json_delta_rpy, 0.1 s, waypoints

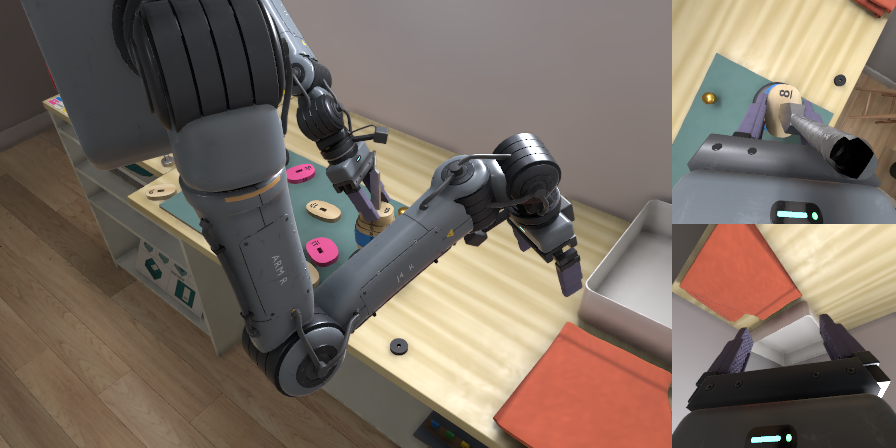R 469 -215 287, 34 0 -94, 0 100 0, 94. L 344 132 186, 34 -37 -86, -73 -69 0, 46. Base. Camera -22 -716 948, 24 72 -65, 93 -37 -7

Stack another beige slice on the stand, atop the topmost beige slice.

{"right": {"position": {"x": 0.2, "y": 0.2, "z": -0.5}}, "left": {"position": {"x": 0.1, "y": -0.1, "z": 0.1}, "rotation": {"roll": -0.1, "pitch": -0.1, "yaw": 0.0}, "grip": 0.55}, "base": {"forward": -0.1, "left": -0.5, "turn_left": 0.0}}
